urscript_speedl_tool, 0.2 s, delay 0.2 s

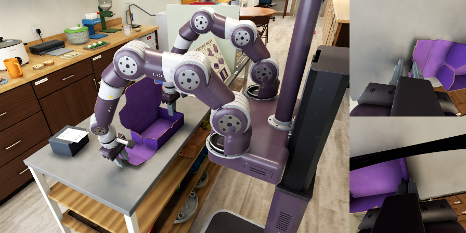R -41 619 1017, 1 100 0, 52 -1 85, 8. L -240 644 701, 14 97 22, 51 -26 82, 25. Base. Camera 673, -2 53 85, 100 5 0

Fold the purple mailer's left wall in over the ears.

speedl(in_tool([-0.001, -0.002, -0.001, 0.00, 0.00, 0.00]), a=5) # right
rq_move(255) # right
speedl(in_tool([-0.003, 0.089, 0.026, -0.16, 0.01, 0.00]), a=5) # left
rq_move(217) # left
set_base([0.000, 0.000, 0.00])
